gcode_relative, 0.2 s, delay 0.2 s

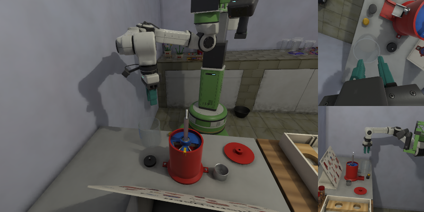R 852 -82 246, 0 0 -100, 65 76 -1, 32. Base. Camera 1301 224 536, -73 -45 -51, -48 87 -7

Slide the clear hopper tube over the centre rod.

G91 G1 X-10.7 Y-23.5 Z-34.1 A0.1 B0.0 C-0.5 S32.1
